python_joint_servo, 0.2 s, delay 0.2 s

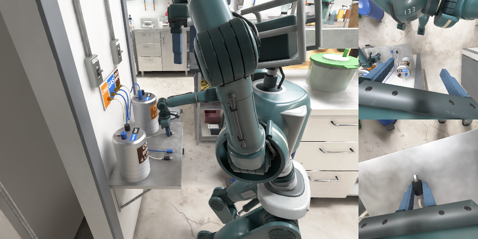R joints 59 34 -69 58 67 -87 3, 535 -301 15, -13 -4 -99, -32 95 0, 20. L joints 169 26 -113 83 -22 115 -122, 260 127 635, 0 0 -100, 0 100 0, 110. Torso joints 323. Base. Camera 55 682 785, 33 -79 -52, -93 -37 -2
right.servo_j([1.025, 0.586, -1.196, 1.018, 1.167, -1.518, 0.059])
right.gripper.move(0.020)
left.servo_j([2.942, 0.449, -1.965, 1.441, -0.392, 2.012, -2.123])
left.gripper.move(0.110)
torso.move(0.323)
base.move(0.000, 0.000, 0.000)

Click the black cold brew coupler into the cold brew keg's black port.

right.servo_j([1.048, 0.734, -1.155, 1.337, 1.198, -1.531, 0.194])
right.gripper.move(0.000)
left.servo_j([2.942, 0.451, -1.965, 1.446, -0.393, 2.009, -2.122])
torso.move(0.324)
